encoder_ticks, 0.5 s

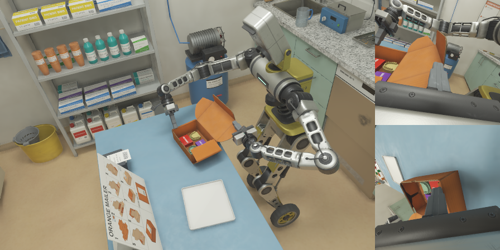R joints 71 29 -64 60 105 -78 -160, 569 -104 87, -2 66 -75, 5 -75 -66, 0. L joints 23 74 -50 130 -15 36 -102, 298 85 157, 6 -100 -1, -99 -6 8, 0. Torso joints 399. Base. Camera 757 1111 1165, -16 -73 -66, -95 30 -11
2854,2377,1322,2727,3247,1156,231,0,2306,2890,1477,3522,1873,2453,891,0,399,0,0,2048

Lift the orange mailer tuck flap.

2847,2367,1314,2715,3239,1161,226,5,2166,2863,1485,3494,1856,2466,519,0,398,0,0,2048
